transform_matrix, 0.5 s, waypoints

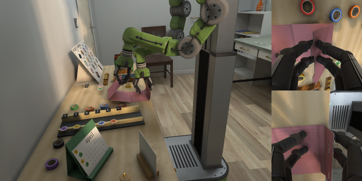R 289 -41 17, -4 0 -100, -100 -1 4, 38, tips 18 -28 147, 18 27 147, -18 26 147, -18 -27 146. L 422 38 120, 29 0 -96, 96 1 29, 0, tips 19 4 145, 18 -8 147, -18 -7 147, -18 7 145. Base. Camera 386 1067 503, -4 -92 -40, -100 7 -7
right matrix: 0.011 -0.999 -0.044 0.289 -1.000 -0.011 0.001 -0.041 -0.001 0.044 -0.999 0.017; gripper: 0.038; thumb: 0.018 -0.028 0.147; index: 0.018 0.027 0.147; middle: -0.018 0.026 0.147; ring: -0.018 -0.027 0.146
left matrix: -0.011 0.956 0.295 0.422 1.000 0.012 0.000 0.038 -0.004 0.295 -0.956 0.120; gripper: 0.000; thumb: 0.019 0.004 0.145; index: 0.018 -0.008 0.147; middle: -0.018 -0.007 0.147; ring: -0.018 0.007 0.145
base: 0.000 0.000 0.000

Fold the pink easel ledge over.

right matrix: 0.011 -0.999 -0.051 0.288 -1.000 -0.011 0.000 -0.042 -0.001 0.051 -0.999 0.013; index: 0.018 0.026 0.146; middle: -0.018 0.024 0.146; ring: -0.018 -0.032 0.148
left matrix: -0.008 0.989 0.145 0.464 1.000 0.008 0.000 0.038 -0.001 0.145 -0.989 0.163; thumb: 0.019 0.006 0.145; index: 0.018 -0.010 0.147; middle: -0.018 -0.009 0.147; ring: -0.018 0.009 0.145
